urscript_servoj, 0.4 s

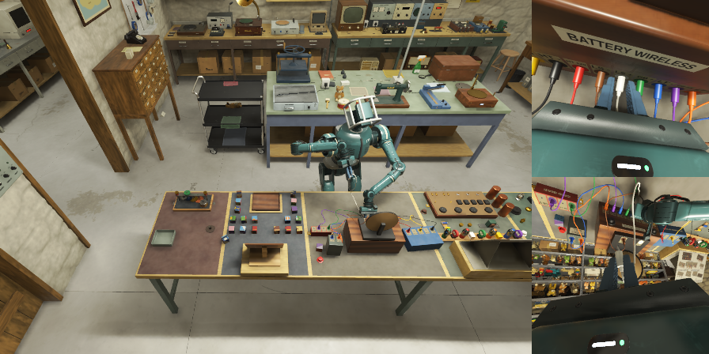R joints 140 65 -102 126 -81 80 -135, 413 -222 1196, 58 14 -80, -28 96 -3, 11. L joints 78 -1 -103 69 -138 56 75, 588 -98 855, 63 -17 -76, -27 -96 0, 22. Torso joints 393. Base. Camera 1552 -1057 2500, -69 16 -71, 25 97 -2
servoj([2.4355, 1.1353, -1.7819, 2.2010, -1.4147, 1.3934, -2.3487]) # right
rq_move(228) # right
servoj([1.3639, -0.0109, -1.8022, 1.2112, -2.4018, 0.9832, 1.3063]) # left
rq_move(204) # left
set_torso([0.393])
set_base([0.000, 0.000, 0.0000])

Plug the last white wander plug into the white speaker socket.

servoj([2.3479, 1.0334, -1.8156, 2.1854, -1.5732, 1.2902, -2.2156]) # right
rq_move(255) # right
servoj([1.4563, 0.0942, -1.7547, 1.5070, -2.3843, 1.1539, 1.3878]) # left
